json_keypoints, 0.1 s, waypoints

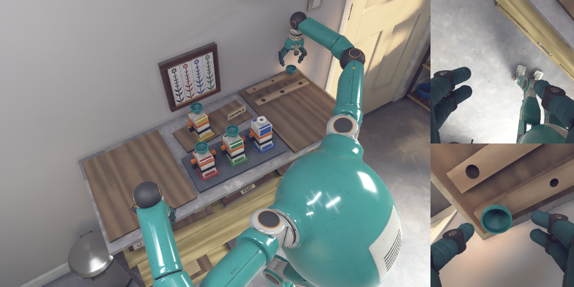R 517 -610 126, 9 -9 -99, 74 67 1, 64, tips 0 -41 145, 12 40 147, -12 40 147. L 338 416 181, 0 0 -100, 28 -96 0, 70, tips 0 45 145, 12 -43 147, -12 -43 147. Base. Camera -110 589 1117, 46 -45 -77, -76 -64 -8
{"right": {"points": [506.4, -599.8, 245.2, 485.9, -638.4, 125.9, 547.8, -582.1, 126.4], "thumb": [0.0, -40.8, 145.3], "index": [11.5, 40.0, 146.7], "middle": [-11.5, 40.0, 146.8]}, "left": {"points": [338.0, 415.8, 300.9, 351.1, 372.7, 180.8, 325.4, 459.4, 180.9], "thumb": [0.0, 44.7, 145.0], "index": [11.5, -42.9, 146.8], "middle": [-11.5, -42.8, 146.5]}, "base": [0.0, 0.0, 0.000]}

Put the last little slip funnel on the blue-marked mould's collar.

{"right": {"points": [516.1, -624.2, 224.8, 492.4, -659.1, 104.7, 554.9, -602.1, 105.6], "thumb": [0.0, -41.7, 145.2], "index": [11.5, 40.4, 146.8], "middle": [-11.5, 40.4, 146.8]}, "left": {"points": [337.9, 415.8, 301.1, 351.7, 372.3, 181.0, 324.9, 459.8, 181.1], "thumb": [0.0, 45.6, 145.0], "middle": [-11.5, -43.1, 146.6]}, "base": [-0.2, 0.3, 0.001]}
